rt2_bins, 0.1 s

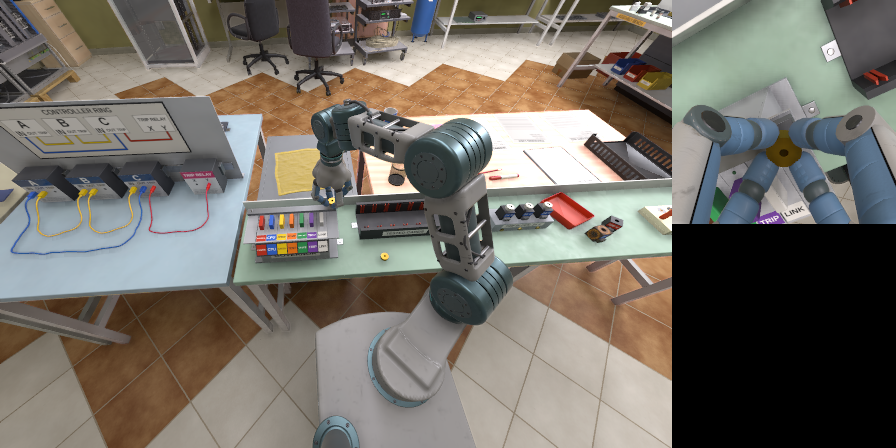R 521 114 173, 0 0 -100, -96 -28 0, 19, tips 0 -19 156, 19 0 157, 0 19 157, -19 0 157. Base. Camera 13 155 738, 59 -6 -81, -10 -99 0

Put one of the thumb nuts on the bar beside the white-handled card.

0 128 128 127 128 128 128 249 128 128 128 128 128 128 128 128 128 128 128 128 128 128 128
